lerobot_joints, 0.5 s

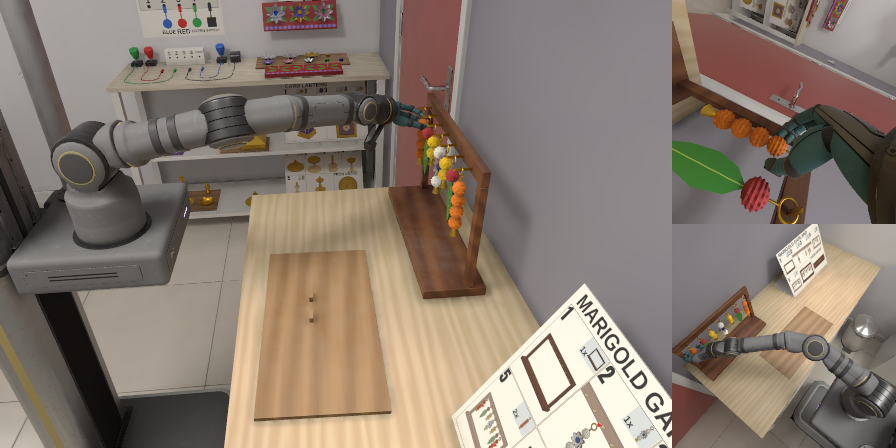R joints 9 75 62 55 117 -5 110, 744 268 230, 91 -1 -41, 3 100 5, 33, tips 12 17 104, 18 63 106, 4 62 105. Torso joints 588. Base. Camera 449 -884 703, 6 84 -55, 100 -8 -2
{"j1.pos": 8.5, "j2.pos": 74.6, "j3.pos": 62.0, "j4.pos": 54.5, "j5.pos": 116.9, "j6.pos": -5.0, "j7.pos": 110.1, "grip.pos": 41, "thumb_x.pos": 12.3, "thumb_y.pos": 17.0, "thumb_z.pos": 104.3, "index_x.pos": 17.9, "index_y.pos": 62.6, "index_z.pos": 105.6, "middle_x.pos": 3.8, "middle_y.pos": 62.2, "middle_z.pos": 104.7, "t1.pos": 588.2, "forward.pos": 0.0, "left.pos": 0.0, "turn_left.pos": 0.0}

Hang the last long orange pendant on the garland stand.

{"j1.pos": 7.8, "j2.pos": 68.8, "j3.pos": 54.2, "j4.pos": 59.3, "j5.pos": 119.3, "j6.pos": -0.9, "j7.pos": 116.2, "grip.pos": 41, "thumb_x.pos": 12.5, "thumb_y.pos": 16.6, "thumb_z.pos": 104.3, "index_x.pos": 17.9, "index_y.pos": 62.7, "index_z.pos": 105.6, "middle_x.pos": 3.8, "middle_y.pos": 62.3, "middle_z.pos": 105.7, "t1.pos": 588.2, "forward.pos": 0.0, "left.pos": 0.0, "turn_left.pos": 0.0}
